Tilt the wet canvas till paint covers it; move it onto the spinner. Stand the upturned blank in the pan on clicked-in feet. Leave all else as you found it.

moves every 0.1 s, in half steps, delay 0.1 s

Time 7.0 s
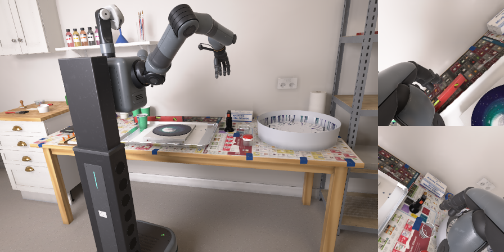C518 R542540585500600500539500592096t517487622i529606623m506607625r482607621e497478484 L440557669501600501461501408096t517513622i529394623m506393625r482393621e346544638

R495508532513492503500e519510505
R492514548519486502500e529516511
R489520564525484505500e541526516
R490524578531486507500e553536521
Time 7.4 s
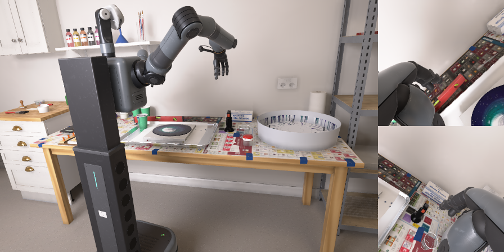C518 R541542592498600508533493594096t517487622i529606623m506607625r482607621e502480485 L440557669501600501461501408096t517513622i529394623m506393625r482393621e346544638

R492528585533488507500e558542527
R494536591535492505500e563550534
R497548591532500503500e562556541
R499564590527506502500e561564548
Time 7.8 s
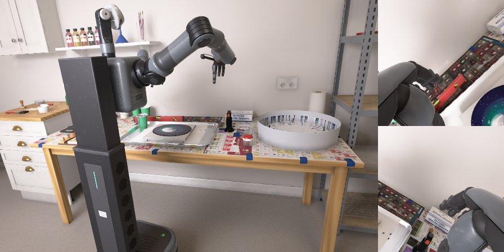C518 R538548611491595531525473593096t517487622i529606623m506607625r482607621e514489491 L440557669501600501461501408096t517513622i529394623m506393625r482393621e346544638

R499586582518512500500
R497608573504516498500
R486630561493518496500
R468636551483516496500
